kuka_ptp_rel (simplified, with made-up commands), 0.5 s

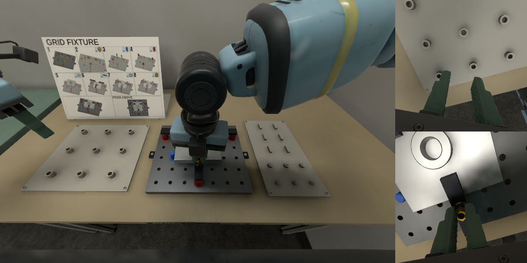R joints 152 13 -108 111 115 -71 97, 396 -4 79, 0 0 -100, -13 -99 0, 12. L joints 138 71 -82 114 106 -109 16, 426 365 159, 0 0 -100, -51 -86 0, 29. Torso joints 341. Base. Head 0 48. Camera 215 0 384, 67 0 -74, 0 -100 0

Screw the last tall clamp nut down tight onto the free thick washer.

R: PTP_REL {A1 7.76, A2 -3.18, A3 -7.98, A4 0.02, A5 7.42, A6 8.00, A7 52.58}
R: GRIP(0.1)
L: PTP_REL {A1 0.02, A2 -0.01, A3 0.01, A4 -0.06, A5 0.00, A6 -0.03, A7 -0.05}
